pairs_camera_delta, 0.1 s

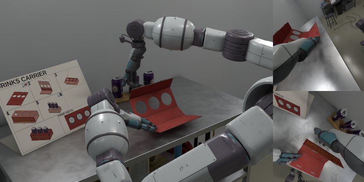R 34 -32 1570, 44 86 -25, -41 44 80, 0, tips 83 118 98, 34 100 129, 7 105 137. L -18 213 1421, 5 92 40, -74 30 -61, 35, tips 73 -128 92, 38 -177 119, 6 -190 126. Base. Camera 1530, -2 -93 -37

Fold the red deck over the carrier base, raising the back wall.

R: position x=+0 y=+0 z=+0 thumb thumb_x=+0 thumb_y=+0 thumb_z=+0 index index_x=+0 index_y=+0 index_z=+0 middle middle_x=+0 middle_y=+0 middle_z=+0 | L: position x=-1 y=+2 z=+3 grip=-1 index index_x=+0 index_y=+0 index_z=+0 middle middle_x=+0 middle_y=+0 middle_z=+0 | base forward=+0 left=+0 turn_left=+0.0
